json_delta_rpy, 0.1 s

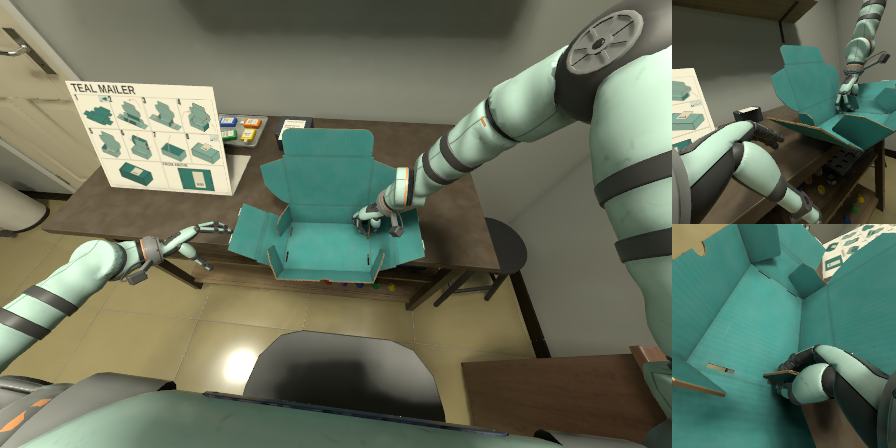R 452 -52 27, -11 -23 -97, 39 89 -25, 13, tips 13 46 101, 22 54 104, 3 89 105. L 350 332 57, 4 -65 -76, -92 27 -29, 81, tips 13 11 103, 18 -89 104, 3 -90 105. Base. Head 6 50. Camera 129 9 558, 54 6 -84, 10 -99 -1

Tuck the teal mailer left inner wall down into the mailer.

{"right": {"position": {"x": -0.3, "y": -0.1, "z": -1.7}, "grip": 0.01, "thumb": {"thumb_x": -1.3, "thumb_y": -10.2, "thumb_z": 5.2}}, "left": {"position": {"x": -0.3, "y": 0.0, "z": 0.1}}}
